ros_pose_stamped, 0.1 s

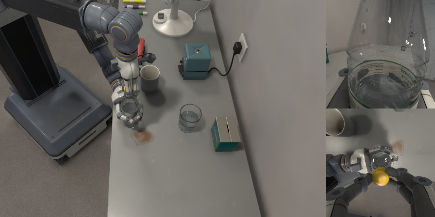R 698 15 217, -1 -1 -100, 89 -46 0, 21, tips 0 -21 145, 12 17 146, -12 17 146. L 743 -3 86, 92 -40 0, -40 -92 1, 0, tips 0 7 141, 12 -1 142, -12 -1 142. Camera 1090 -328 892, -32 45 -84, 75 66 7
right_pose: {position: {x: 0.6980, y: 0.0150, z: 0.2173}, orientation: {x: 0.855, y: 0.518, z: -0.007, w: 0.002}}
right_gripper: {position: 0.0210}
right_thumb: {thumb_x: 0.0000, thumb_y: -0.0211, thumb_z: 0.1451}
right_index: {index_x: 0.0115, index_y: 0.0170, index_z: 0.1457}
right_middle: {middle_x: -0.0115, middle_y: 0.0169, middle_z: 0.1457}
left_pose: {position: {x: 0.7429, y: -0.0035, z: 0.0860}, orientation: {x: 0.693, y: -0.142, z: 0.691, w: 0.148}}
left_gripper: {position: 0.0000}
left_thumb: {thumb_x: 0.0000, thumb_y: 0.0066, thumb_z: 0.1410}
left_index: {index_x: 0.0115, index_y: -0.0011, index_z: 0.1420}
left_middle: {middle_x: -0.0115, middle_y: -0.0013, middle_z: 0.1420}

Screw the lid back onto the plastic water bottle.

right_pose: {position: {x: 0.6980, y: 0.0150, z: 0.2168}, orientation: {x: 0.951, y: 0.309, z: -0.003, w: 0.002}}
right_gripper: {position: 0.0062}
right_thumb: {thumb_x: 0.0000, thumb_y: 0.0061, thumb_z: 0.1327}
right_index: {index_x: 0.0115, index_y: -0.0055, index_z: 0.1357}
right_middle: {middle_x: -0.0115, middle_y: -0.0044, middle_z: 0.1368}
left_pose: {position: {x: 0.7431, y: -0.0035, z: 0.0857}, orientation: {x: 0.693, y: -0.141, z: 0.691, w: 0.148}}
left_thumb: {thumb_x: 0.0000, thumb_y: -0.0082, thumb_z: 0.1332}
left_index: {index_x: 0.0115, index_y: 0.0078, index_z: 0.1382}
left_middle: {middle_x: -0.0115, middle_y: 0.0077, middle_z: 0.1382}
